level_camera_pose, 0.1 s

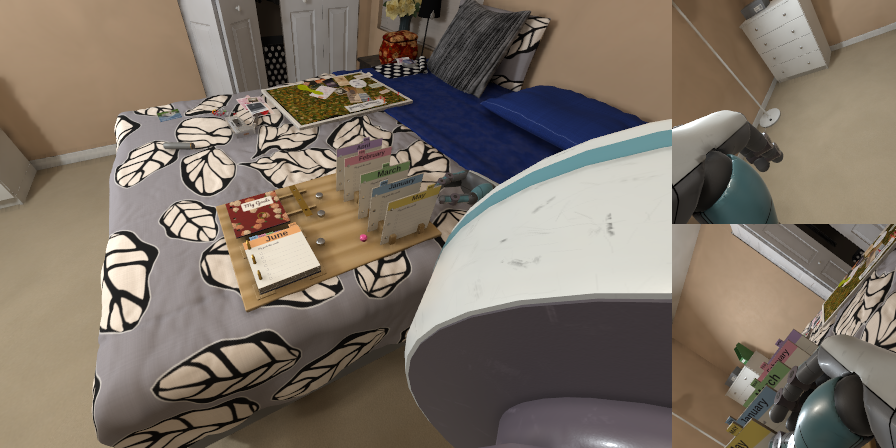R 268 481 587, -94 0 -34, -34 -3 94, 10, tips 21 43 153, 33 73 154, 9 74 154. L -712 223 -62, 0 100 0, 87 0 -50, 119, tips 22 14 152, 30 -130 154, 6 -130 154. Base. Head -60 45. Camera 1297, 0 71 71, 100 0 0
R567620397406500466466497594010t500500500i500500500m500500500 L322556235500600500587500450119t500500500i500500500m500500500 B500500500 E500500

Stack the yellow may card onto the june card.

R564620395406500466466497594006t500504500i500499500m500496500 E501500
